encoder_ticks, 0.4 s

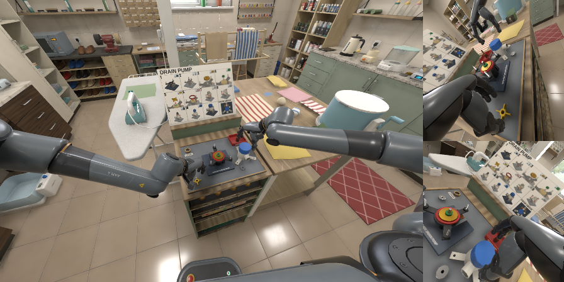R joints 56 82 -73 116 62 -37 35, 587 -233 127, 0 1 -100, 90 44 0, 76, tips 17 1 124, 28 93 125, 6 93 125, -13 40 67. L joints 90 56 -122 125 16 -36 94, 465 22 61, 0 0 -100, -78 62 0, 48, tips 17 -14 123, 26 -79 125, 6 -79 125, -13 -40 67. Torso joints 703. Base. Head -6 46. Camera 131 -9 619, 70 -8 -71, -11 -99 0
2685,2978,1221,3369,2750,1623,2441,76,17,1,124,28,93,125,6,93,125,-13,40,67,3069,2688,665,3468,2229,1644,3117,48,17,-14,123,26,-79,125,6,-79,125,-13,-40,67,703,0,0,2048,1976,2566

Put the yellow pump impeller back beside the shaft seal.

2685,2978,1221,3369,2751,1623,2441,76,17,1,124,27,92,125,6,93,125,-13,40,66,3025,2665,679,3438,2205,1623,3139,40,17,-19,123,26,-77,125,6,-77,125,-13,-40,66,703,0,0,2048,1974,2565
